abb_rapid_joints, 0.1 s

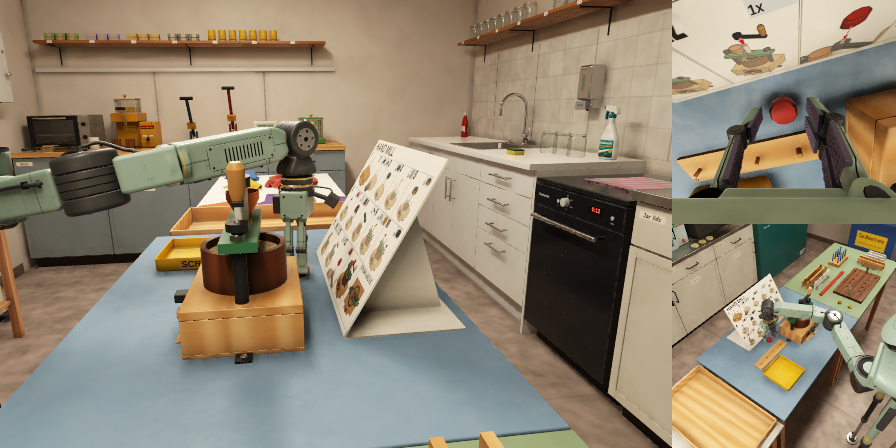R joints 49 100 -86 73 -82 97 48, 823 -126 35, 0 -1 -100, -39 -92 1, 55. Torso joints 596. Base. Camera 661 -1011 337, 25 94 -25, 96 -27 -1
MoveAbsJ [48.8,100.4,-86.0,72.8,-81.5,97.0,47.6], vmax, fine, tool0;
g_MoveTo 55.1;
Set_torso [596.5];
Set_base [0.0,0.0,0.0];

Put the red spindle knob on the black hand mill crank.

MoveAbsJ [49.2,99.5,-86.6,73.8,-82.1,96.0,48.1], vmax, fine, tool0;
Set_base [0.2,0.0,0.0];
